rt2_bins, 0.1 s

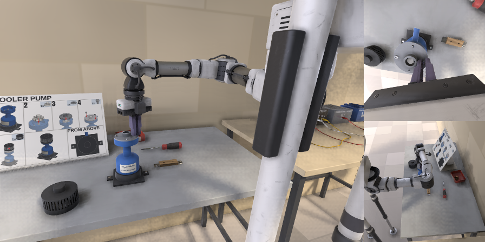R 585 311 180, 0 0 -100, 38 -92 0, 8. Base. Camera -93 407 441, 88 -36 -31, -36 -93 4

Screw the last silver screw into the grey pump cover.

0 128 128 128 128 128 85 243 128 128 128
